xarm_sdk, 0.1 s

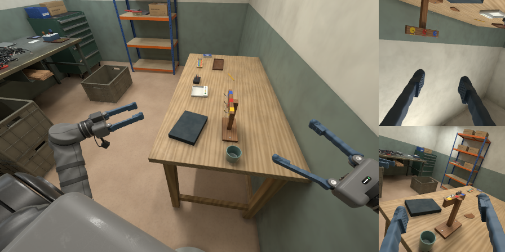R 451 -113 1111, 55 83 -7, 77 -47 44, 124. L 436 429 1041, 84 -54 2, 54 84 -1, 62. Camera 94 35 1430, 64 30 -70, 42 -91 0
right.set_servo_cartesian([451.1, -113.0, 1111.1, 99.1, -63.7, 138.3])
right.set_gripper_position(850)
left.set_servo_cartesian([436.1, 429.1, 1040.9, -17.3, 88.9, -49.8])
left.set_gripper_position(422)

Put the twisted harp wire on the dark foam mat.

right.set_servo_cartesian([451.2, -113.1, 1111.1, 99.0, -63.7, 138.4])
left.set_servo_cartesian([505.4, 385.4, 1035.1, -186.0, 83.2, 124.3])
left.set_gripper_position(339)
